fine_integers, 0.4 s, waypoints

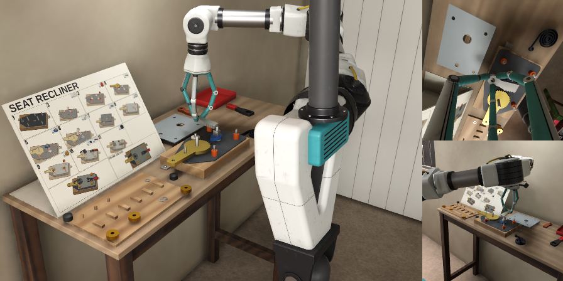R 548 -337 99, 1 0 -100, -100 8 -1, 18, tips 0 -13 198, 13 8 199, -16 10 200. Base. Camera -307 790 708, 52 -73 -44, -81 -58 1
54808,-33729,9889,-21254,23047,-91,1811,0,-1299,19784,1272,810,19880,-1557,959,19959,0,0,0

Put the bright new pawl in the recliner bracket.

53503,-31389,7363,-19425,24598,63,369,0,418,19212,-1294,-446,18780,1167,-725,18741,-1,8,1
